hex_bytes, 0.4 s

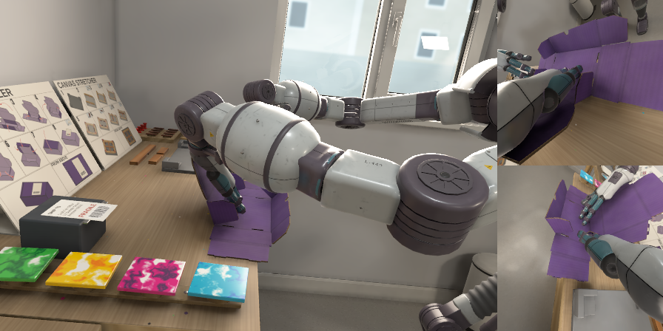R 32 343 1119, 5 98 17, -38 17 -91, 34, tips 73 128 92, 38 177 120, 4 188 128. L -83 363 794, -40 92 -1, -65 -29 -71, 35, tips 72 -128 92, 37 -177 119, 6 -190 126. Base. Camera 1227, 3 28 96, 99 -10 0

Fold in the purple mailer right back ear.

99EA3985B7F085B9F2B508008008008008008008107FE803800800800800800800D2380F7FD7FC800800800800800800800800800
